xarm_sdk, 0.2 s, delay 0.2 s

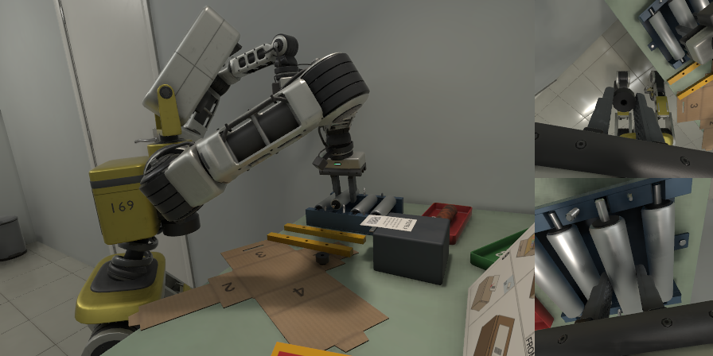R 468 -43 61, 16 13 -98, -64 77 0, 30. L 381 111 270, 0 0 -100, -24 -97 0, 26. Base. Camera 80 -738 301, 24 95 -21, 96 -26 -9
right.set_servo_cartesian([467.9, -43.5, 60.8, -179.9, 11.9, -140.5])
right.set_gripper_position(232)
left.set_servo_cartesian([380.9, 110.8, 269.8, -180.0, 0.1, -13.7])
left.set_gripper_position(199)
base.move(0.0, 0.0, 0.0)

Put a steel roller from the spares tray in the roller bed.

right.set_servo_cartesian([468.2, -43.4, 50.2, -179.9, 11.9, -140.5])
right.set_gripper_position(170)
left.set_gripper_position(172)
